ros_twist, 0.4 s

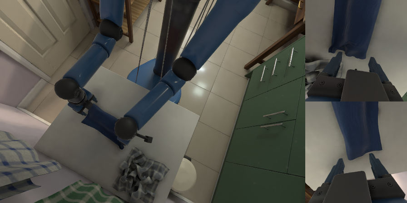R 560 -176 823, 2 -1 -100, 100 -9 2, 72. L 585 73 823, 2 0 -100, -100 9 -2, 76. Base. Camera 606 140 1521, -30 -6 -95, -45 89 8

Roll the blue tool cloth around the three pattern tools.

right_twist: {linear: {x: -0.003, y: 0.000, z: -0.011}, angular: {x: 0.00, y: 0.01, z: 0.00}}
right_gripper: {position: 0.072}
left_twist: {linear: {x: -0.004, y: -0.001, z: -0.010}, angular: {x: 0.00, y: 0.02, z: 0.00}}
left_gripper: {position: 0.076}
cmd_vel: {linear: {x: 0.000, y: 0.000}, angular: {z: 0.000}}
